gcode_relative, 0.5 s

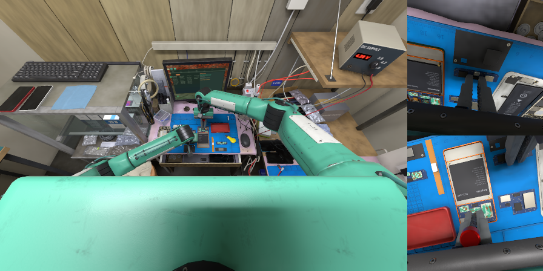R 597 2 56, -25 2 -97, 4 100 1, 6. L 509 91 20, 32 2 -95, -4 100 1, 9. Base. Head 0 60. Camera 122 1 766, 50 0 -87, 0 -100 0

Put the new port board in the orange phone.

T1 G91 G1 X0.0 Y0.0 Z0.0 A0.0 B0.0 C0.0 S0.0
T2 G91 G1 X-10.7 Y-36.7 Z16.1 A-0.1 B0.1 C-0.8 S12.0
